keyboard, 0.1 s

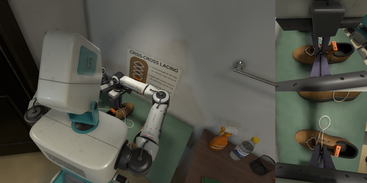R -63 818 702, 0 100 0, -63 0 -77, 13. L -90 827 722, 43 76 -49, -63 -14 -76, 3. Base. Camera 924, 6 68 73, 100 -9 0

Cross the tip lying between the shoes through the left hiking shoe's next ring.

R> z5 L> a4 w3 x3
